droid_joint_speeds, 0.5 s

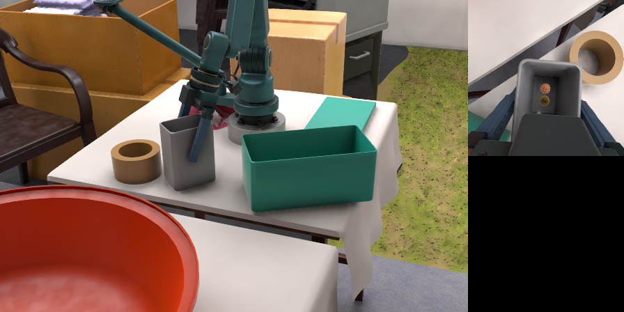R joints -7 8 136 -40 25 81, 278 -61 82, 29 -24 -93, -63 -78 0, 80. Camera 1275 479 632, -82 -35 -45, -38 93 -3

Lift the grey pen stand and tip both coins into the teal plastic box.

[-0.02, -0.09, -0.12, 0.24, 0.18, -0.26, 0.26]
